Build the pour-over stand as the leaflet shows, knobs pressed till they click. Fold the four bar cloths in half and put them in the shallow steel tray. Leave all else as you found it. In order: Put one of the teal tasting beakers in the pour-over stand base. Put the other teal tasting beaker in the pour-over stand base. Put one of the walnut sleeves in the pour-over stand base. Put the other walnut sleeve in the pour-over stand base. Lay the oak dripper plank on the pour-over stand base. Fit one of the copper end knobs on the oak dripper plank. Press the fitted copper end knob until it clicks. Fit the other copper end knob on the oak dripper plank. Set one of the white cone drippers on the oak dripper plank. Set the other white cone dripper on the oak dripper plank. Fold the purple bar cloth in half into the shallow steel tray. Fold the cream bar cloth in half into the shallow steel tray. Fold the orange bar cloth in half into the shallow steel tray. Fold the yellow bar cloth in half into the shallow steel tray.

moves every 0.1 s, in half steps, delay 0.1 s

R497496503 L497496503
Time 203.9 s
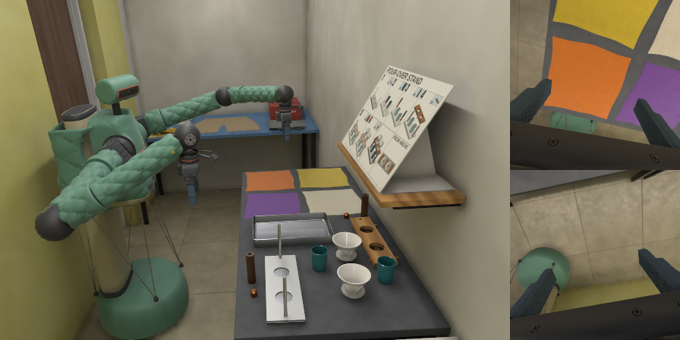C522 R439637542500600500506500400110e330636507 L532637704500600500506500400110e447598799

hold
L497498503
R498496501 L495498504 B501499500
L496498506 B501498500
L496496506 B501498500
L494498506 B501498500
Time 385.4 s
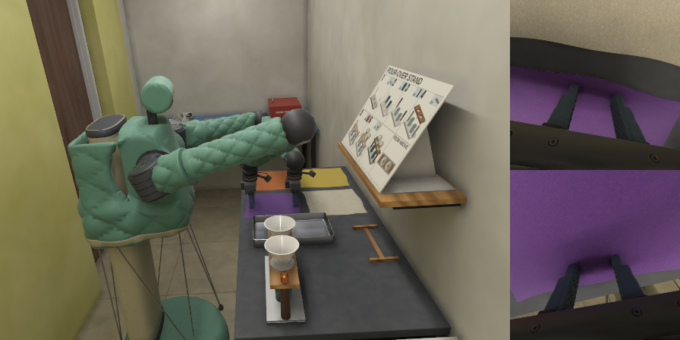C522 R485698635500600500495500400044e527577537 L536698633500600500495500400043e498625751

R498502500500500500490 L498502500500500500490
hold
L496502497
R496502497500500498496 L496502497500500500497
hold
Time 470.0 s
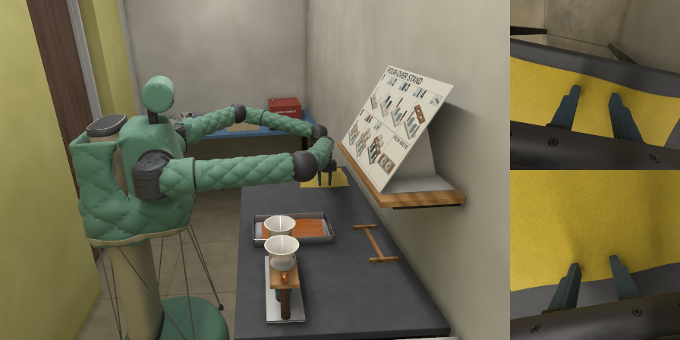C522 R578698681500600500600500498038e534622563 L579698733500600500600500499039e464620781

hold
hold
hold
R498500498500500500495 L498502498500500500494
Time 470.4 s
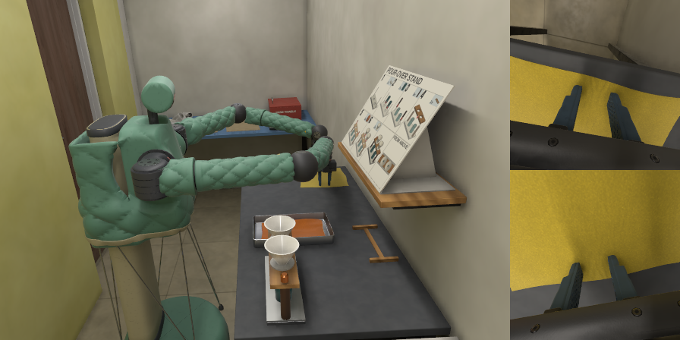C522 R578698681500600500600500498035e534622563 L580698733500600500600500499035e464620781

hold
hold
hold
R498500498500500500495 L496502499500500500496
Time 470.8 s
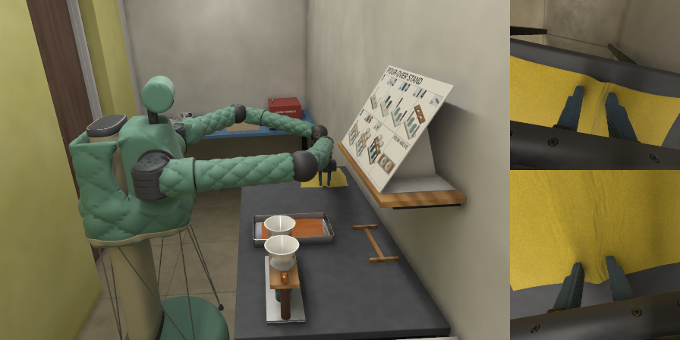C522 R578698681500600500600500498030e534622564 L580698733500600500600500499030e464620781

hold
hold
hold
R498500498500500500495 L498502498500500500495
hold
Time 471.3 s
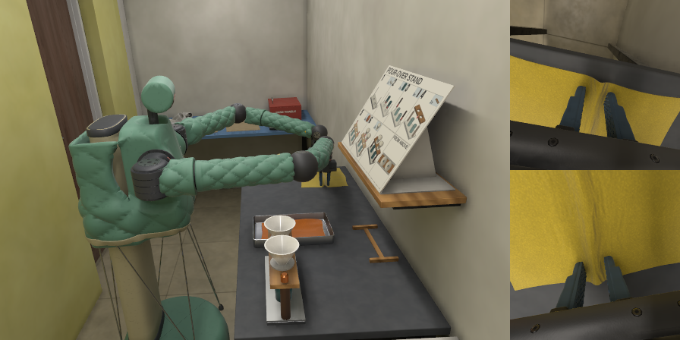C522 R578698681500600500600500498021e534622564 L580698733500600500600500499022e464620781

hold
hold
R496500499502500500495 L498502498500500500494
hold
hold
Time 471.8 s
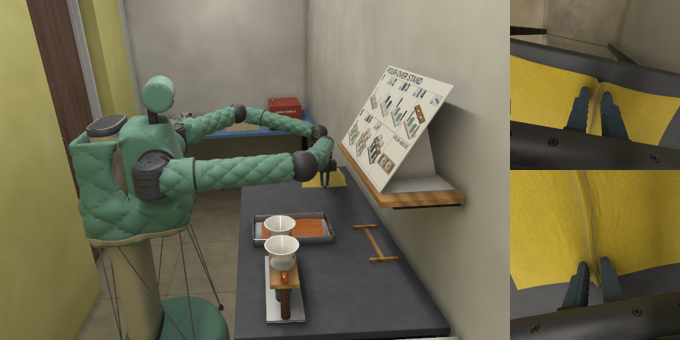C522 R578698681500600500600500498016e534622564 L580698733500600500600500499016e464620781

hold
R498500498500500500496 L496502497500500500496
hold
hold
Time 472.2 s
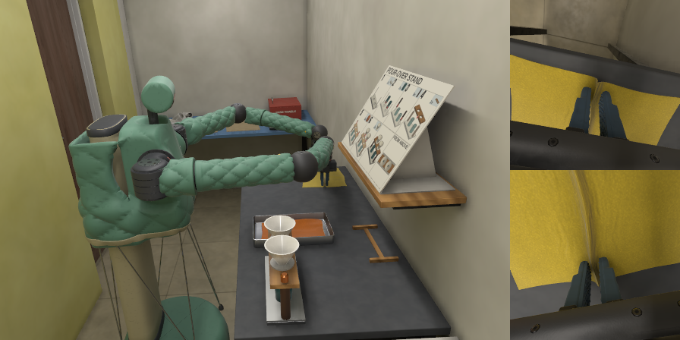C522 R578698681500600500600500498012e534622563 L580698733500600500600500499013e464620781

hold
R496500497500500500494 L498502498500500502494
R496500497500500500494 L498502498500500502494
R498500498500500500495 L496502499500500500495
hold
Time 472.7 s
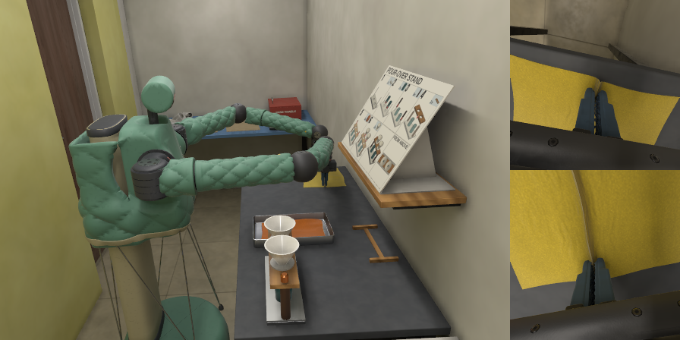C522 R578698681500600500600500498003e534622563 L580698733499600500600501499004e464620781

hold
hold
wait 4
R498490498 L496492497
R498478498 L496478497
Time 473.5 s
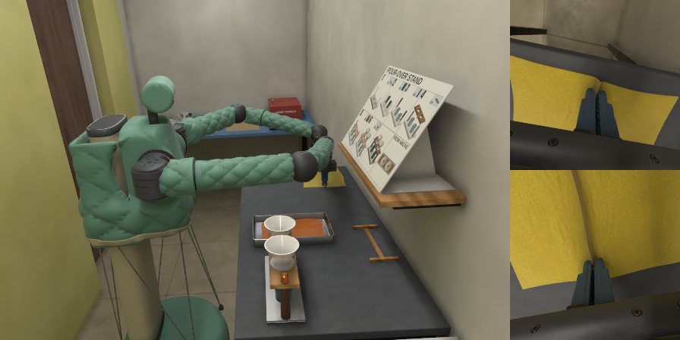C522 R578698681500600500600500498002e534622563 L580698733500600500600500499002e464620781

R498454498 L496454497
R496430497 L496430497
R496408497 L498408498
R496400497e495458515 L498400498e509470493
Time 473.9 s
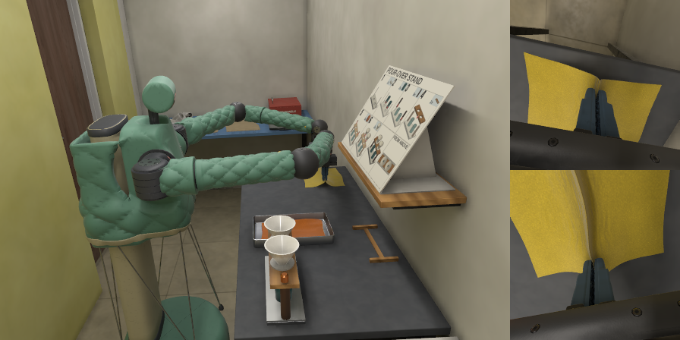C522 R578688681500600500600500498002e534618562 L580688733500600500600500499002e463617782

R498400498e495456517 L498398498500502500500e510468491
R497398495500502500500e495458515 L499398496e512470490
R486410486500506500500e496466501 L496408485500504500500e516476488
R472422471500510500500e499468484 L495422469500510500500
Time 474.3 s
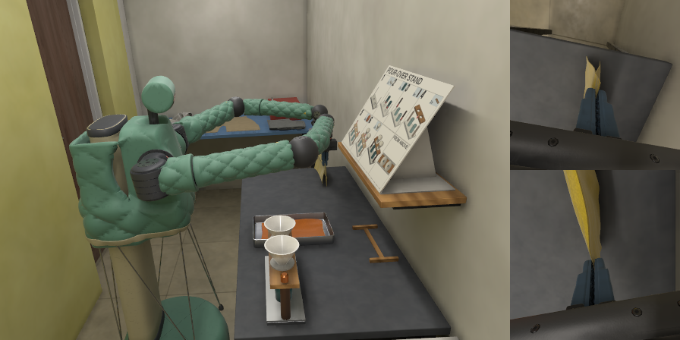C522 R578668681500600500600500497002e533607562 L580668732500600500600500498002e462610782

R455446452500520500500e501474460 L490446448500522500500
R439472439500530500500e502488441 L487472431500530500500
R431488430500534500500e501494431 L487488419500534500500
R429494429500534500500 L488492415500534498500
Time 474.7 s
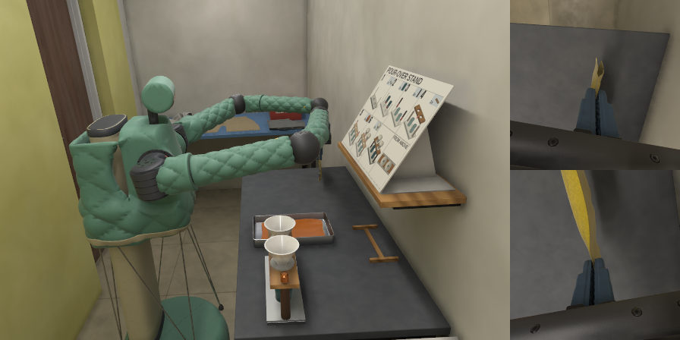C522 R568659671501600501598499481002e533600550 L578659721500600500598500481002e464606780

R428496431498534500500 L486494413500534498500
R424496431498536500500 L485496408498536500500
R426496433500536500500e494494440 L483494406498536500500
R428496433500536500500e491492442 L481494406498536500500
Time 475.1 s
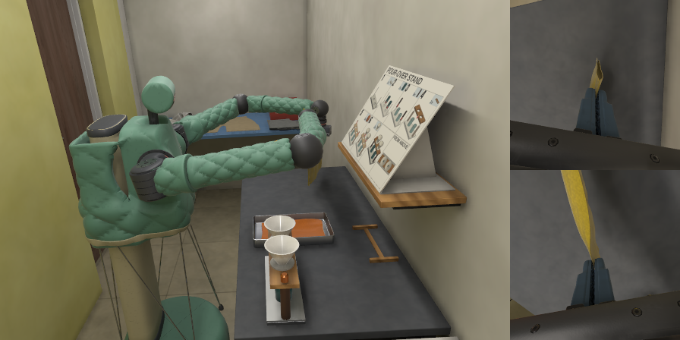C522 R553658657502600500590498457002e532597534 L575658703501600500590499457002e470605776

R428496435500536500500e491494446 L482494404500534498500
R429496438498536502500e490494450 L482496404500534498500
R431496440498536502500 L480494401498534500500
R433496442498534500500 L478494401498536500500e547500459
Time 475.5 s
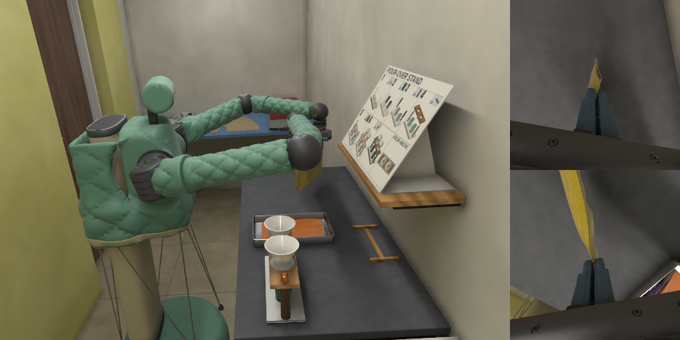C522 R539658644502600499577498436002e530593520 L572658683502600499577498436002e477604771

R436494445500534500500 L478494401498534500500e550496454
R440494447500532500500 L478494403500532500500e551498452
R440496445500534500500 L476496401498532500500e548504453
R442496448498532500500 L474494402498532500500e549502449
